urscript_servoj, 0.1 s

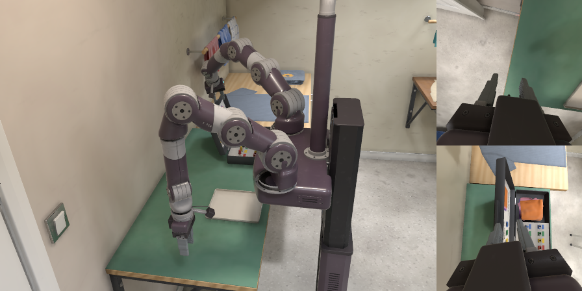R joints 39 51 5 70 -40 42 63, 451 -634 314, -4 -53 -85, -96 -21 18, 34. L joints 22 54 -7 134 107 0 -127, 338 301 160, -1 0 -100, 4 -100 0, 48. Torso joints 902. Base. Camera -45 1204 1040, 24 -85 -47, -97 -24 -6
servoj([0.6869, 0.8930, 0.0881, 1.2135, -0.7043, 0.7351, 1.1008]) # right
rq_move(164) # right
servoj([0.3858, 0.9339, -0.1288, 2.3411, 1.8609, -0.0007, -2.2107]) # left
rq_move(125) # left
set_torso([0.902])
set_base([0.000, 0.000, 0.0000])

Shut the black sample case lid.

servoj([0.6432, 1.0101, 0.0604, 1.0739, -0.7409, 0.8378, 1.2299]) # right
